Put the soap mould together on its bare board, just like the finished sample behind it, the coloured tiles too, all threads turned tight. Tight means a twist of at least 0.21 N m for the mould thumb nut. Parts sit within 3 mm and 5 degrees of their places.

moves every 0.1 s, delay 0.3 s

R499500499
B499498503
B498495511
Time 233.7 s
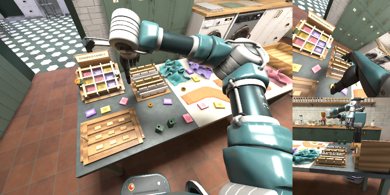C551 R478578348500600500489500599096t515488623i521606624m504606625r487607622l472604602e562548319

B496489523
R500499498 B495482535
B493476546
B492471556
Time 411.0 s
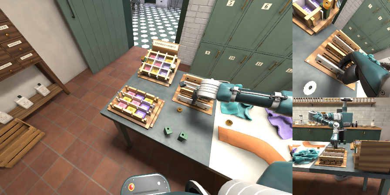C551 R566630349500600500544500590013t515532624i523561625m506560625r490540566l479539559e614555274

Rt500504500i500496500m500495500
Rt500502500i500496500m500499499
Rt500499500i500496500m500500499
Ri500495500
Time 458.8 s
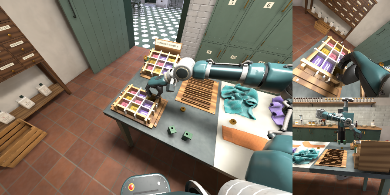C551 R505615346494600498410495544021t515529625i524565625m506565625r490540566l479539559e595550296

B498569500
B498568500
B498564500
B499558499
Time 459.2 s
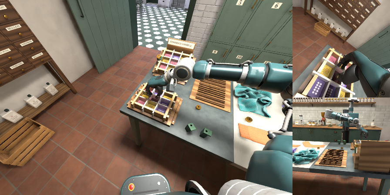C551 R506615346494600498410496544021t515529625i524565625m506565625r490540566l479539559e596550295

B499549499
B499538499
B499526500
B500513500
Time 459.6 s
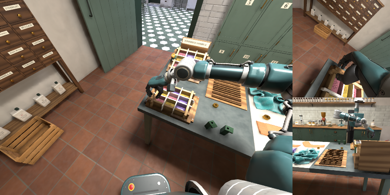C551 R507615346494600499410496544021t515529625i524565625m506565625r490540566l479539559e598550295

hold
hold
hold
hold
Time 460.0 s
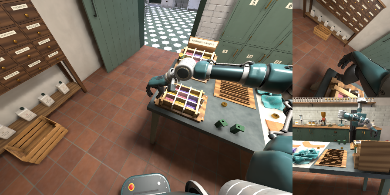C551 R507615346494600499410496544021t515529625i524565625m506565625r490540566l479539559e601550295

hold
hold
hold
hold
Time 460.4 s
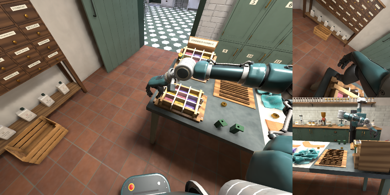C551 R506615346494600498410496544021t515529625i524565625m506565625r490540566l479539559e600550296

hold
Rt500494501i499508502m500495497
Rt500480502i497522503m499483482
Rt500467500i495532500m499478465
Rt500466497i495532496m500485458
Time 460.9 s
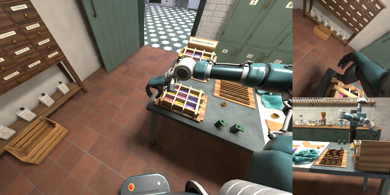C551 R506615346494600498410496544021t515529625i524565625m506565625r490540566l479539559e600550296

Rt500476496i494520495m500496472
Rm501499486
Ri497503499m501500494
Rm501500495
